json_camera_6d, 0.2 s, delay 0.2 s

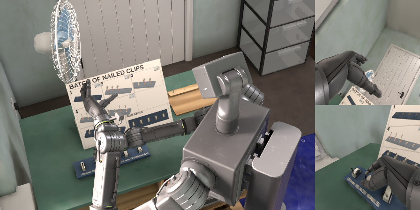R -248 221 1868, -53 82 20, -64 -55 53, 8, tips 13 25 104, 13 54 105, 6 37 62, -8 34 55, -18 33 50. L -183 -52 1482, 25 -67 70, 91 42 7, 81, tips 13 10 103, 18 -89 104, 3 -89 105, -11 -90 102, -24 -88 86. Base. Camera 1550, -4 -69 -72
{"right": {"position": [-0.248, 0.221, 1.868], "rotation": [-0.551, -0.154, -0.820, -0.642, -0.550, 0.534], "gripper": 0.008, "thumb": [0.013, 0.025, 0.104], "index": [0.013, 0.054, 0.105], "middle": [0.006, 0.037, 0.062], "ring": [-0.008, 0.034, 0.055], "little": [-0.018, 0.033, 0.050]}, "left": {"position": [-0.183, -0.052, 1.482], "rotation": [0.339, -0.613, -0.713, 0.906, 0.416, 0.074], "gripper": 0.081, "thumb": [0.013, 0.010, 0.103], "index": [0.018, -0.089, 0.104], "middle": [0.003, -0.089, 0.105], "ring": [-0.011, -0.090, 0.102], "little": [-0.024, -0.088, 0.086]}, "base": [0.000, 0.000, 0.000]}

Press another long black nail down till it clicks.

{"right": {"position": [-0.239, 0.218, 1.853], "rotation": [-0.492, -0.100, -0.865, -0.640, -0.631, 0.438], "gripper": 0.007, "thumb": [0.013, 0.025, 0.104], "index": [0.013, 0.053, 0.105], "middle": [0.005, 0.037, 0.062], "ring": [-0.008, 0.034, 0.054], "little": [-0.018, 0.033, 0.050]}, "left": {"position": [-0.183, -0.052, 1.482], "rotation": [0.340, -0.613, -0.713, 0.906, 0.416, 0.075], "gripper": 0.081, "thumb": [0.013, 0.010, 0.103], "index": [0.018, -0.089, 0.104], "middle": [0.003, -0.089, 0.105], "ring": [-0.011, -0.090, 0.102], "little": [-0.024, -0.088, 0.086]}, "base": [0.000, 0.000, 0.000]}
